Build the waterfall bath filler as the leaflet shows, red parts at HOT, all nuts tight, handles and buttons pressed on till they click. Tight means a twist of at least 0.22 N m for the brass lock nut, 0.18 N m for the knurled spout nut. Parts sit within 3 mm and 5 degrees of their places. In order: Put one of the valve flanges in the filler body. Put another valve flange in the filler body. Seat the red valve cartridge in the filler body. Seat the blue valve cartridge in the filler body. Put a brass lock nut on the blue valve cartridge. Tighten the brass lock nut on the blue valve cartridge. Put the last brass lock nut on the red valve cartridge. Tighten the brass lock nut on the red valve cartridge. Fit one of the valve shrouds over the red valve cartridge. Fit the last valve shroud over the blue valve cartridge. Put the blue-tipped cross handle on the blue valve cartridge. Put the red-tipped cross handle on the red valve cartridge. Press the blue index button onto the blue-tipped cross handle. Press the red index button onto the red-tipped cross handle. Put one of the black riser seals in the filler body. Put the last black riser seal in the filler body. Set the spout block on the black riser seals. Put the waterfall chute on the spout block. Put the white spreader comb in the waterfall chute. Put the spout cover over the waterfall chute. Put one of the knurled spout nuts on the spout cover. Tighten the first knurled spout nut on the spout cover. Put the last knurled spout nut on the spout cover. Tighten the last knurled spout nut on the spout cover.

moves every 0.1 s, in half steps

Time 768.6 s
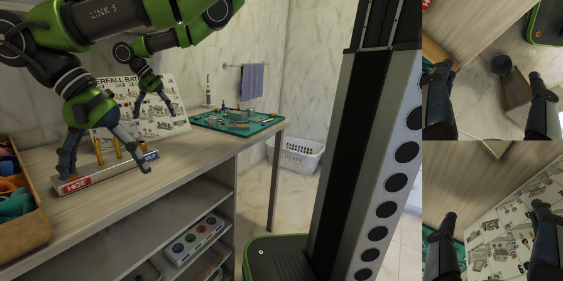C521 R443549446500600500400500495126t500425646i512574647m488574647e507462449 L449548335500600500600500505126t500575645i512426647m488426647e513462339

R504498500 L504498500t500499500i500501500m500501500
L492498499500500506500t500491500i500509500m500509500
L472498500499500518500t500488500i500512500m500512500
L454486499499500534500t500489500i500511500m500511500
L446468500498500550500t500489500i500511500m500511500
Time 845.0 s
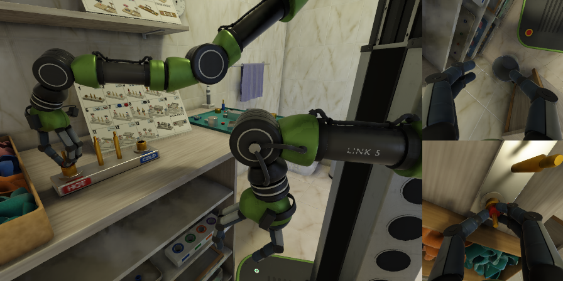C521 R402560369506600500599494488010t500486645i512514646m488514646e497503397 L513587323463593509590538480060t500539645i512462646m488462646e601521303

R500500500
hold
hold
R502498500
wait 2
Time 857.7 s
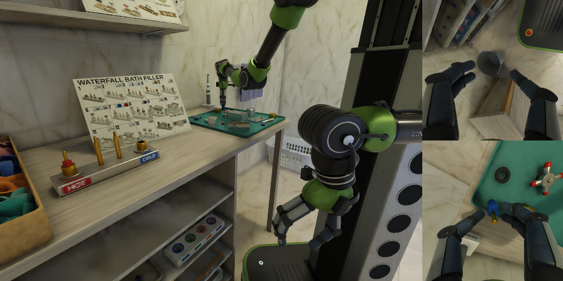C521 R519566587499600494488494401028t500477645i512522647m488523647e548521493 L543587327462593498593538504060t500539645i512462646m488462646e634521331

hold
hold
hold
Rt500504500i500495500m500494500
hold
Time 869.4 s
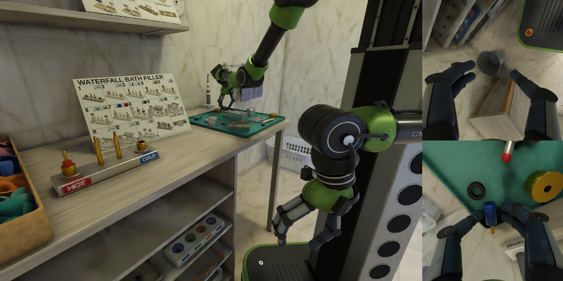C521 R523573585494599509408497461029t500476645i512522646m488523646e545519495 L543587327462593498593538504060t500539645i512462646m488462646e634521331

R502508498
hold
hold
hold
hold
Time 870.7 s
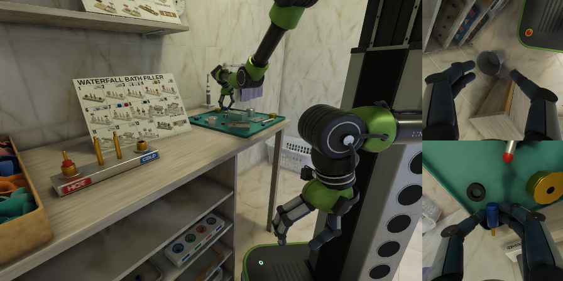C521 R523574585494599509408497461019t500482646i512518647m488517647e545519494 L543587327462593498593538504060t500539645i512462646m488462646e634521331

Rt500510496i500493498m500496498
Rt500511496i500492498m500494498
Rm500493498
Rt500509497i500492497
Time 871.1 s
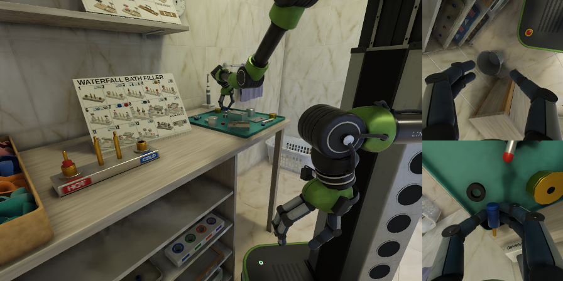C521 R523574585494599509408497461016t500484645i512518647m488517646e545519494 L543587327462593498593538504060t500539645i512462646m488462646e634521331

hold
hold
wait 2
R500494498
R500490498
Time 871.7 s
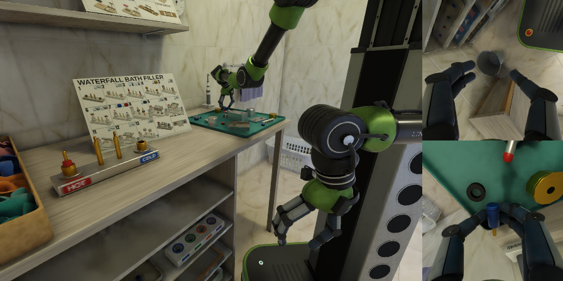C521 R523574585494599509408497461016t500484645i512517646m488517646e545519494 L543587327462593498593538504060t500539645i512462646m488462646e634521331

R500486498
R500480498
R500470496
R497460488500496500500
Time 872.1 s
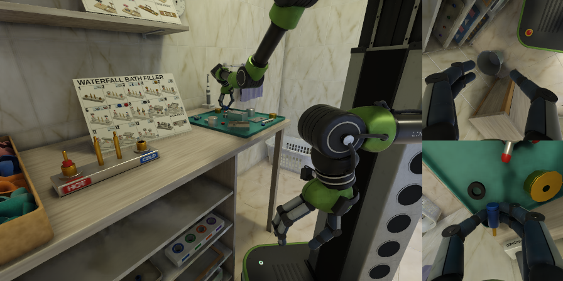C521 R523571585493599509408497461016t500484645i512517646m488517646e545519494 L543587327462593498593538504060t500539645i512462646m488462646e634521331

R488454469500486500500
R478450444498474500500
R464456417498462498500
R454462394498450498500
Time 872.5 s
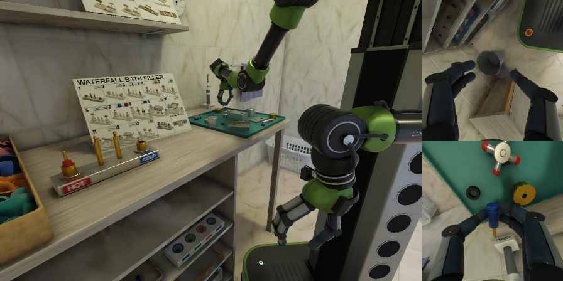C521 R520564578493599508413498451016t500484645i512517646m488517646e546523489 L543587327462593498593538504060t500539645i512462646m488462646e634521331

R447474374498440498500
R442482359496434498500
R439486353496430498500
R437488351496430498500
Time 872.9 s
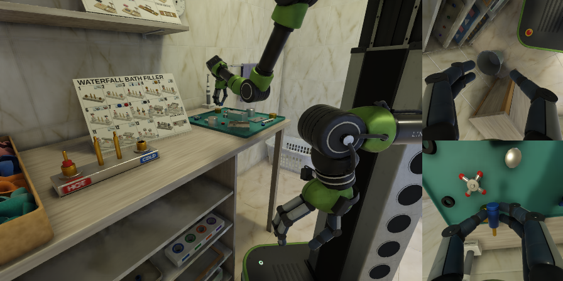C521 R512561557492600504435498424016t500484645i512517646m488517646e548532472 L543587327463593498593538504060t500539645i512462646m488462646e633521331

R435490349496428498500
R435492349496428496500
R435492349498428496500
R435492349498428498500
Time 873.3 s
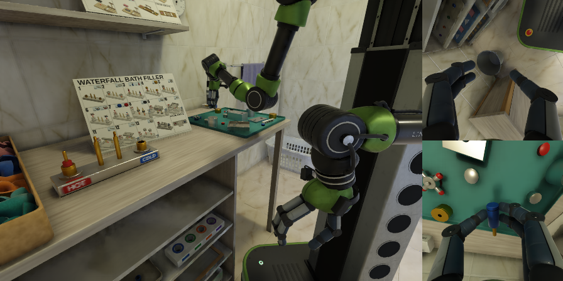C521 R502559533494600500469498405016t500484645i512517646m488517646e552538457 L543587327462593498593538504060t500539645i512462646m488462646e634521331

R435490349498428498500
R435490349498428498500
R433490349498428496500t500508497m500492497
R433492349498428496500
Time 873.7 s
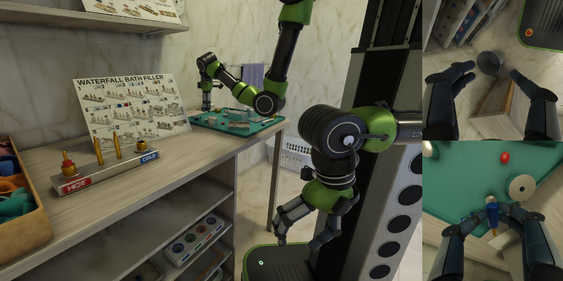C521 R492558509497600498509499400016t500484645i512517646m488517646e558540447 L543587327462593498593538504060t500539645i512462646m488462646e634521331

R433492349498428496500
R433492349498430498500
R435492349498430498500
R433494349498428498500
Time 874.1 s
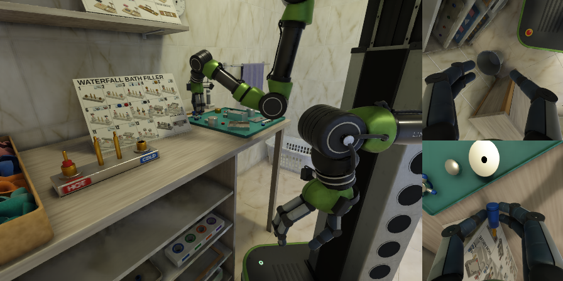C521 R481557484500600498546498411016t500484645i512517646m488517646e560541442 L543587327462593498593538505060t500539645i512462646m488462646e634521331

R433498349500428498500
R433504351500428498500
R438522357500434498500
R443542371500440498500
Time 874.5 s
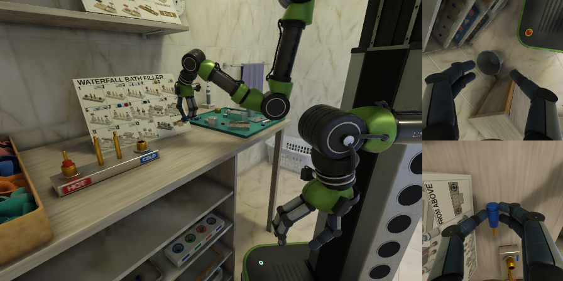C521 R472557461503600500577498436016t500484645i512517646m488517646e559541440 L543587327462593498593538505060t500539645i512462646m488462646e634521331

R459562403498456500500
R473572438498470500500
R486566467
R493550485
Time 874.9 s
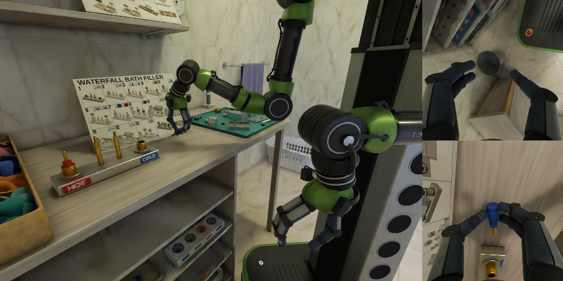C521 R466567448504600500588497453016t500484645i512517646m488517646e561541438 L543587327462593499593538505060t500539645i512462646m488462646e634521331

R498532494
hold
R500508500500500502500
R500502500
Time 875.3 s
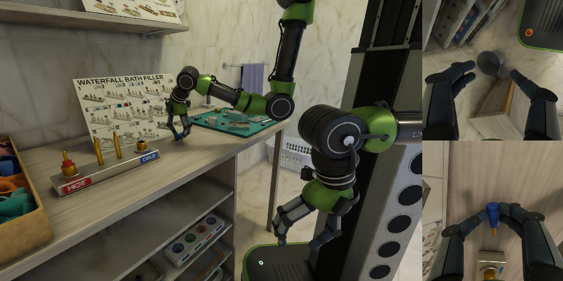C521 R466571447504600500589497454016t500484645i512517646m488517646e562541438 L543587327462593499593538505060t500539645i512462646m488462646e634521331

hold
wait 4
R502500502
hold
hold
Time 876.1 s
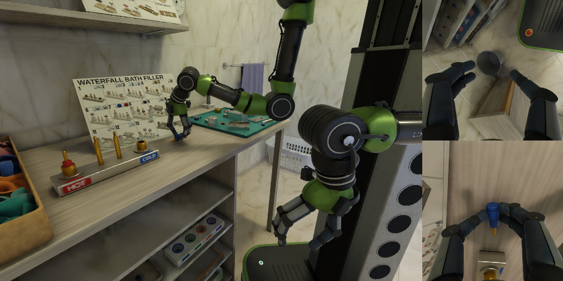C521 R466572447503600500589497454016t500484645i512517646m488517646e562541438 L543587327462593499593538505060t500539645i512462646m488462646e634521331

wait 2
R504502500498500502500
R504508502496500502500
R506510502494500504500
R506514502
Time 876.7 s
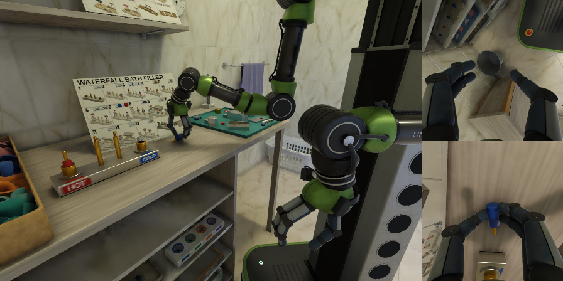C521 R466573448502600498589497454016t500484645i512517646m488517646e563541438 L543587327462593499593538505060t500539645i512462646m488462646e634521331

R504514500
R502514500
R502514500
R502512500
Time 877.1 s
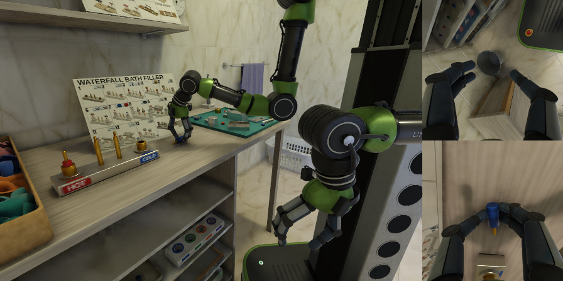C521 R467575448502600497589497454016t500484645i512517646m488517646e565541438 L543587327462593499593538505060t500539645i512462646m488462646e634521331

hold
R502498500
hold
hold
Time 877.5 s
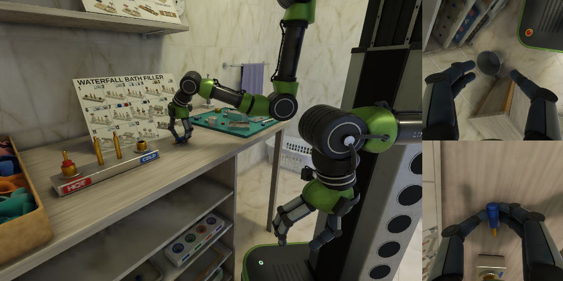C521 R467576448501600497589497454016t500484645i512517646m488516646e565541438 L543587327462593499593538505060t500539645i512462646m488462646e634521331

hold
hold
R500500500
Rt500506498i500494498m500494498
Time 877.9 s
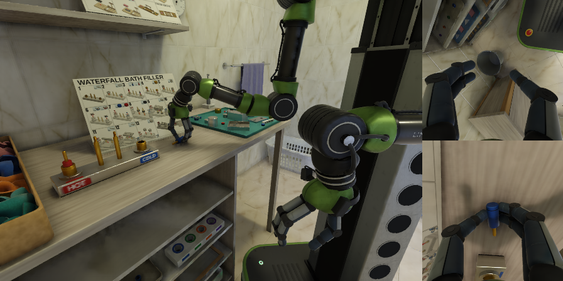C521 R467576448501600497589497454016t500484645i512517646m488516646e565541438 L543587327462593499593538505060t500539645i512462646m488462646e634521331

Rt500502499i500498499m500498499
Rt500499500i500501500m500501500
Rt500498500i500502500m500502500
Rt500497500i500503500m500503500
Rt500496500i500504500m500504500
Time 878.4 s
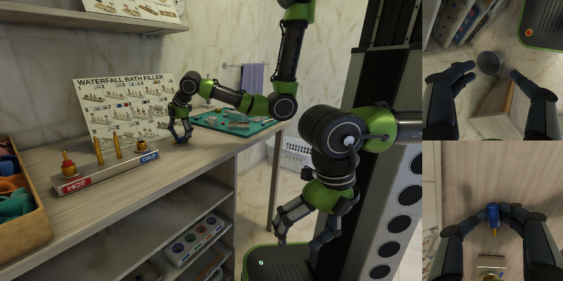C521 R467576448501600497589497454022t500481645i512520646m488519646e565541438 L543587327462593499593538505060t500539645i512462646m488462646e634521331

Ri500503500m500503500
Rt500497500
hold
Rt500498500
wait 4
R500482500
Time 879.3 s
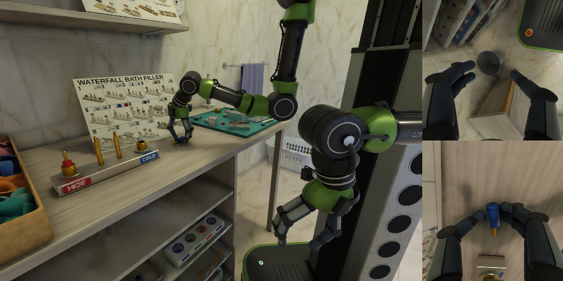C521 R467576448501600497589497454028t500477645i512522646m488522646e565541438 L543587327462593499593538505060t500539645i512462646m488462646e634521331

R500468498504502498500t500500501
R497462492527514492500
R491468483551528484500m500501500
R486474475572540475500t500499500i500501500
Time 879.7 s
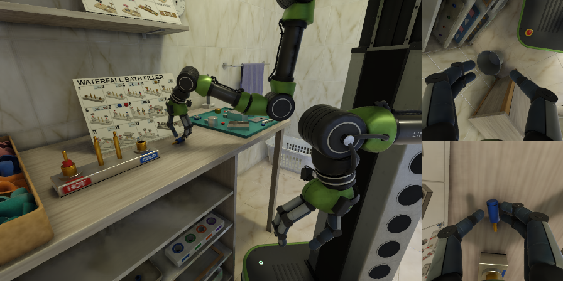C521 R466571447505600508586500449028t500477646i512522646m488522646e561541438 L543587327462593498593538505060t500539645i512462646m488462646e634521331

R482476471582544470500
R484480471578542470500
R486486473566536473500
R491496481546526481500
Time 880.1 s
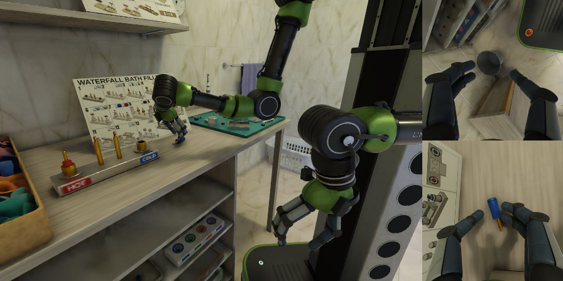C521 R464568444526586545573513433030t500476645i512523646m488522646e544538431 L543587326463593499593538505060t500539645i512462646m488462646e634521331

R497506490
R500510496510506495500
hold
hold
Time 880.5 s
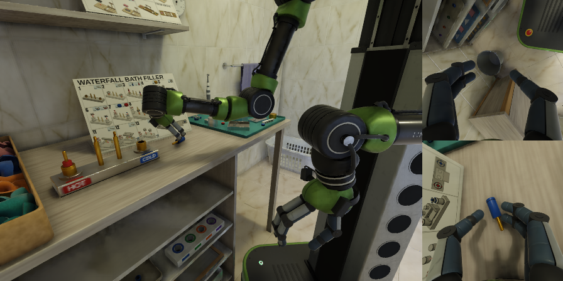C521 R464569443533579552569517430030t500476645i512523647m488522646e539536428 L543587327462593499593538505060t500539645i512462646m488462646e634521331

hold
hold
Rt500498500i500501500m500497501
Rm500493498
Rt500499500i500501500m500493498
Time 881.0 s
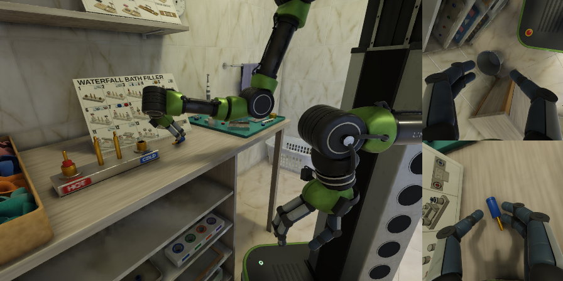C521 R464569443533579552569517430030t500475646i512524647m488520646e539536428 L543587327463593499593538505060t500539645i512462646m488462646e634521331

Ri500501500m500493498
Rm500493497
Rm500493497
Rm500493497
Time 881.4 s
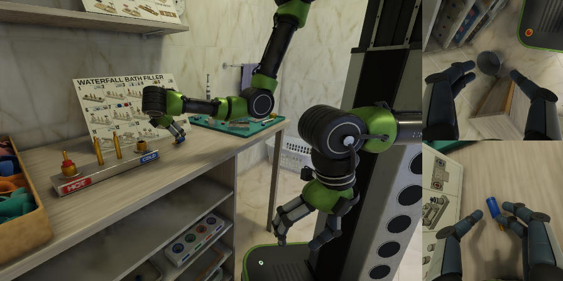C521 R464569443533579552569517430026t500474646i512524647m488511643e539536428 L543587327463593499593538505060t500539645i512462646m488462646e634521331

Rm500493497
Rm500493497
Rm500493497
Rm500494497
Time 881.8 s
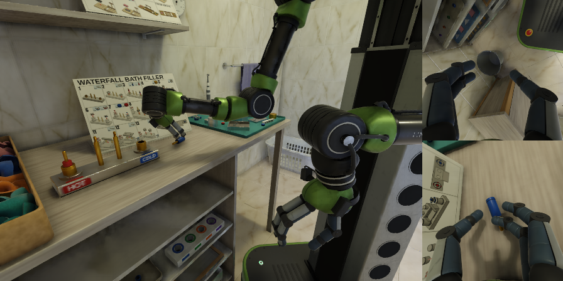C521 R464569443533579552569517430022t500474646i512524647m488503639e539536428 L543587327462593499593538505060t500539645i512462646m488462646e634521331

Rm500494496
Rm500494496
Rm500494496
Rm500494496
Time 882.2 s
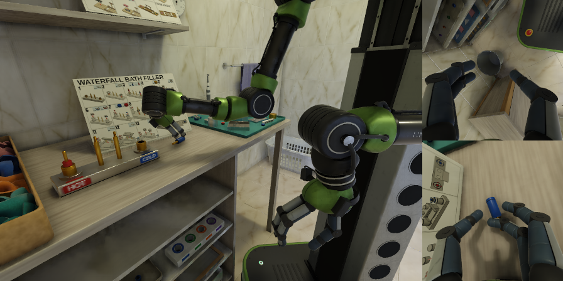C521 R464569443533579552569517430019t500474646i512524647m488496635e539536428 L543587327463593499593538505060t500539645i512462646m488462646e634521331

Rm500494496
Rm500494496
Rm500494496
Rm500495495
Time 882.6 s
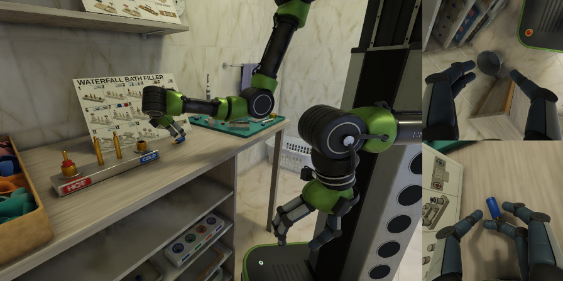C521 R464569443533579552569517430016t500474646i512524647m488489630e539536428 L543587327463593499593538505060t500539645i512462646m488462646e634521331

Rm500495495
Rm500495495
Rm500495495
Rm500495495
